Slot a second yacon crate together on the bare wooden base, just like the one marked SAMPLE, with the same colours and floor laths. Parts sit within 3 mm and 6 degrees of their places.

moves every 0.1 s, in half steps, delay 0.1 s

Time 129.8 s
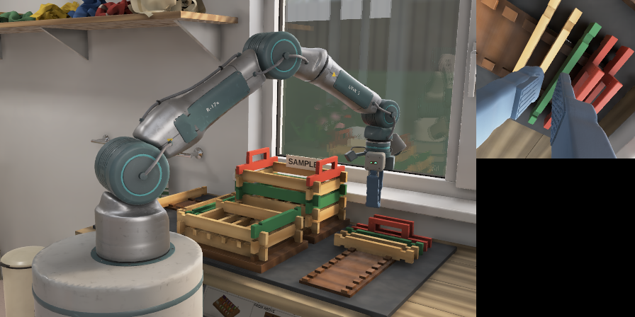C510 R597599595499600500545500589015e521500552

R534526508500534498500
R518524505502520498500
R506522502
R498512500500500498500
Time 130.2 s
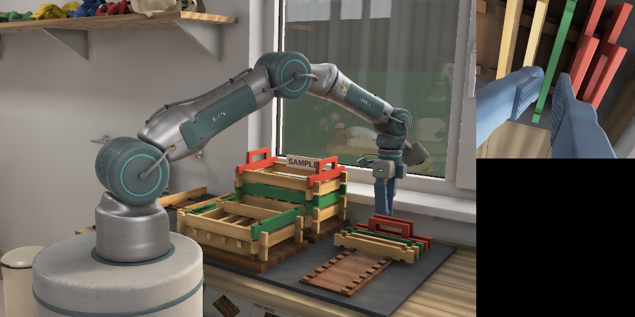C510 R603604597499600500562500579015e524506554

hold
hold
hold
hold
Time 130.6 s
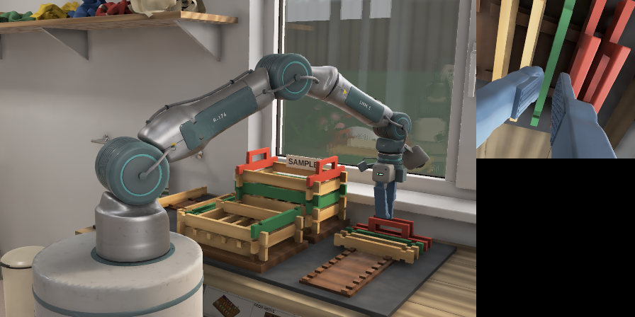C510 R603606597500600500562500579015e525507554

hold
R496498500
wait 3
R496508500
R496522500
R496542500
R498552500
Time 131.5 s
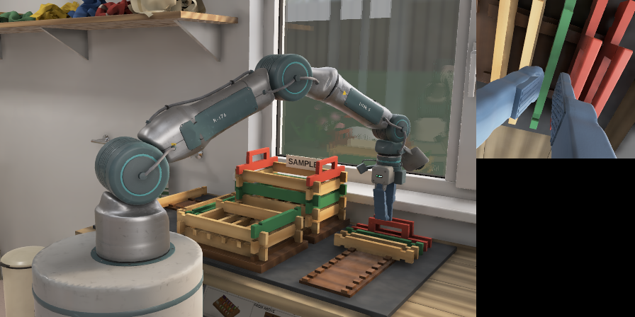C510 R603609597500600500562500579015e525509555

R498560500
R498556500
R496540498
R496518496
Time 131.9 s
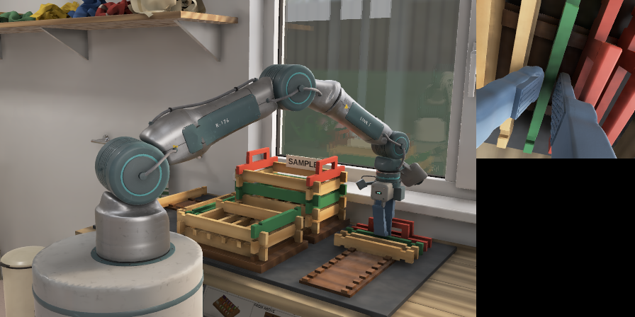C510 R603622597499600500562500579015e528515556

hold
hold
R498498500
R498498500500500500485
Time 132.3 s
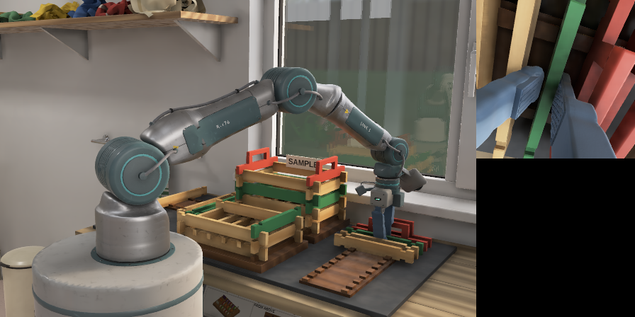C510 R603623597500600501562500579015e528515556

hold
hold
hold
hold
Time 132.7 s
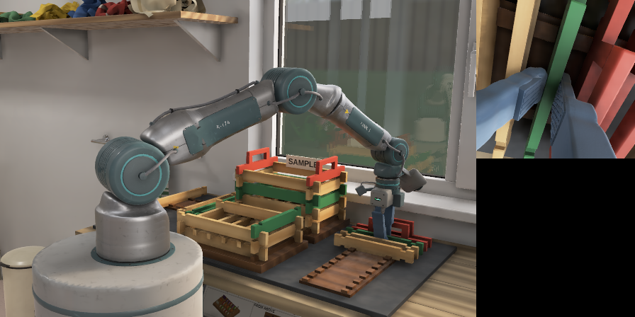C510 R603623597500600500562500579011e528515556

hold
R498464500
R498432500
R498410500
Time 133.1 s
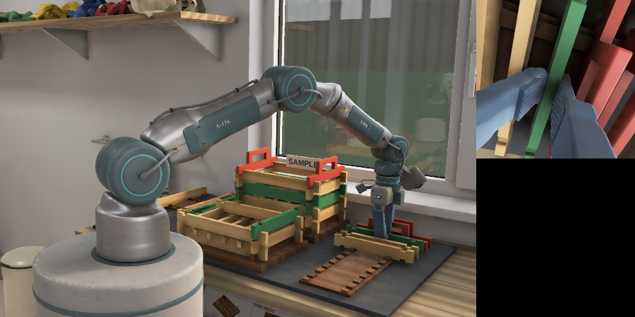C510 R603617597500600501562500579011e526511555

R492416498
R476424493500492500500
R453434486500484500500
R431444483500476500500
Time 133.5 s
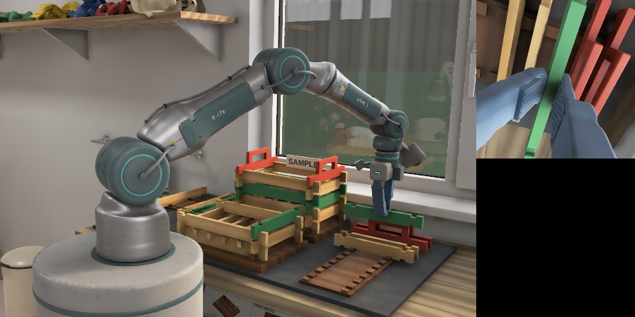C510 R599602596500600501557499582011e521499552

R415452482500472500500
R403460485498468502500
R394466489498468502500
R390476495498468502500
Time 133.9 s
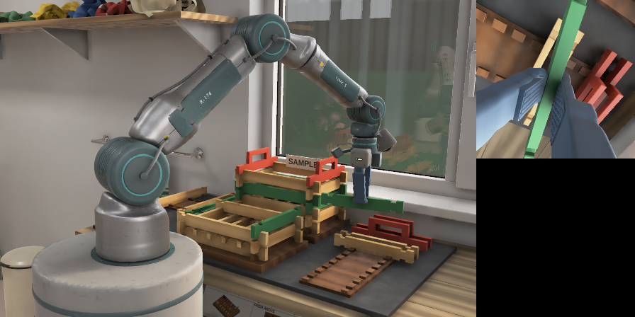C510 R580593593501600501538499592011e507482549

R388482499500468502500
R388488503500468502500
R388490507500470502500
R387494511500470502500
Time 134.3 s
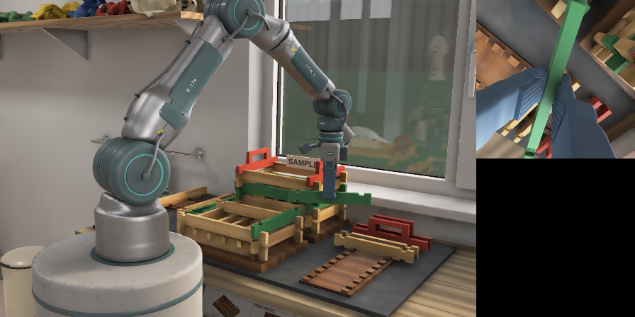C510 R557591593501600501516499599011e493471546

R387496513500470502500
R387500515500470502500
R389502517500468502500
R389502521500466502500
